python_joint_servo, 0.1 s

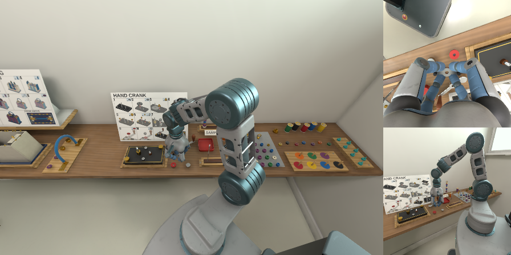R joints 90 -92 13 124 0 44 18, 378 -153 85, 1 0 -100, 96 -28 1, 19, tips 0 -19 156, 19 0 157, 0 19 157, -20 0 156. Torso joints 568. Base. Head -43 45. Camera -1 107 742, 52 -48 -71, -68 -73 0
arm.servo_j([1.573, -1.614, 0.218, 2.156, -0.001, 0.760, 0.321])
arm.gripper.move(0.019)
arm.move_thumb(0.000, -0.019, 0.156)
arm.move_index(0.019, 0.000, 0.157)
arm.move_middle(0.000, 0.019, 0.157)
arm.move_ring(-0.020, 0.000, 0.156)
torso.move(0.568)
base.move(0.000, 0.000, 0.000)
head.move(-0.752, 0.785)

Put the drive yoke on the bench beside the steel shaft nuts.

arm.servo_j([1.635, -1.619, 0.171, 2.249, 0.005, 0.720, 0.024])
arm.gripper.move(0.005)
arm.move_thumb(0.000, -0.007, 0.150)
arm.move_index(-0.002, 0.000, 0.145)
arm.move_middle(0.000, -0.003, 0.146)
arm.move_ring(-0.001, 0.000, 0.146)
